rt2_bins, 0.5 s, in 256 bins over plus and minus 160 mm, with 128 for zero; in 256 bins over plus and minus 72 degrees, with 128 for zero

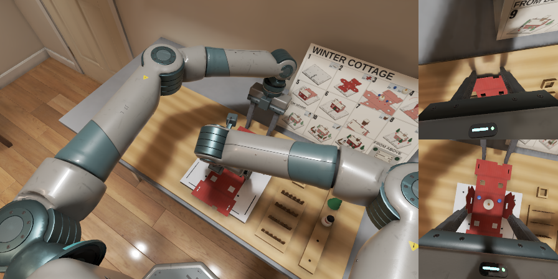R 498 159 82, 34 5 -94, 16 -99 1, 112. L 696 189 31, -25 -4 -97, 15 -99 0, 70. Base. Camera 212 -34 759, 39 38 -84, 67 -74 -2

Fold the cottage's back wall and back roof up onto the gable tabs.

0 128 128 128 128 128 128 32 125 127 143 127 135 129 116 128 128 128
